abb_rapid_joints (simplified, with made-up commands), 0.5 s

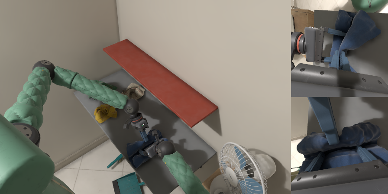R joints 60 22 -90 103 -110 45 -16, 613 224 28, -4 67 -74, 100 6 0, 99. L joints 64 68 -89 119 96 -47 44, 611 249 81, 3 -58 -81, -5 81 -58, 7. Torso joints 752. Base. Camera 208 -330 1164, 39 57 -72, 82 -57 0
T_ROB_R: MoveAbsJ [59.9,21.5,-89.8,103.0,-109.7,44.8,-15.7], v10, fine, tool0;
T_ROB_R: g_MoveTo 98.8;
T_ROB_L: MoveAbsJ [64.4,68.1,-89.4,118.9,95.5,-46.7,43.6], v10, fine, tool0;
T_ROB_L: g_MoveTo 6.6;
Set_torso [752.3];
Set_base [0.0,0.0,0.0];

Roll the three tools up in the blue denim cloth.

T_ROB_R: MoveAbsJ [60.6,23.2,-89.3,104.7,-108.8,45.4,-15.9], v40, fine, tool0;
T_ROB_L: MoveAbsJ [64.6,67.6,-89.4,119.1,94.5,-46.9,44.8], v20, fine, tool0;
T_ROB_L: g_MoveTo 4.9;
